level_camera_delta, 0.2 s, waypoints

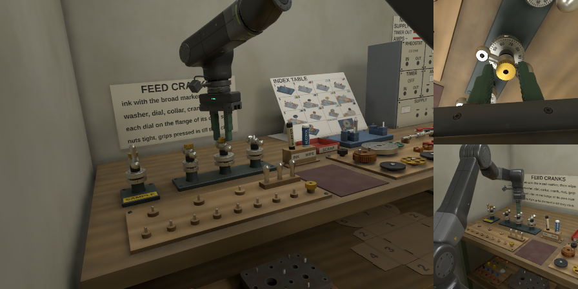R 5 149 743, 1 100 0, -79 1 61, 31. Camera 1129, -2 22 97, 100 8 0

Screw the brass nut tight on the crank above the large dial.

R500500500500445501500
